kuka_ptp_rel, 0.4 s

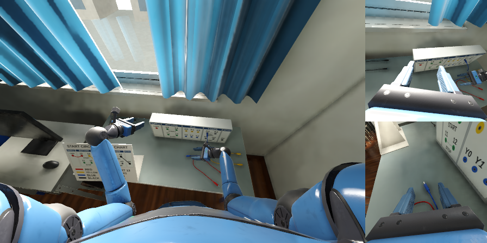R joints 11 2 71 -122 75 -100, 476 -109 69, 26 78 -57, 95 -31 0, 60. L joints 18 3 132 36 -90 149, 534 223 394, 72 -39 -57, -47 -88 0, 60. Torso joints 801. Base. Camera 105 -4 940, 61 -3 -79, -5 -100 0

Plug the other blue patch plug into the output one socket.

R: PTP_REL {A1 -0.80, A2 1.13, A3 -2.41, A4 0.25, A5 -0.50, A6 -1.22}
R: GRIP(31.9)
L: PTP_REL {A1 -0.01, A2 0.05, A3 -0.09, A4 -0.01, A5 0.02, A6 -0.01}
